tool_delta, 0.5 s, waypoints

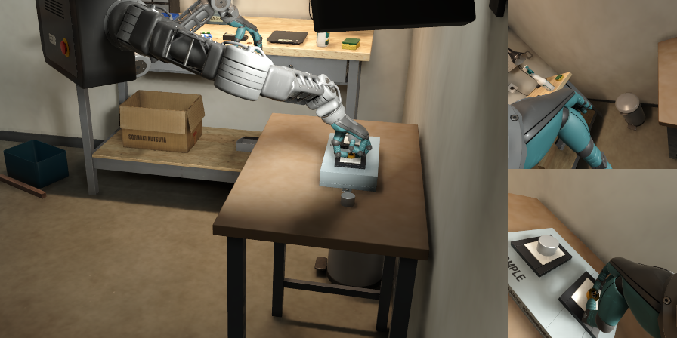R 272 685 1531, -1 100 -1, 100 1 4, 8, tips 18 31 106, 18 63 108, 6 45 63, -10 42 56. L -19 553 2159, 0 100 0, -82 0 -57, 96, tips 15 12 123, 21 -106 124, 4 -106 125, -13 -107 122. Base. Camera 740, 0 42 91, 100 -1 0

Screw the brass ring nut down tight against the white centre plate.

R501498500500501565492t500505498i501493497m500500500r500500500 L500500500 B500500500
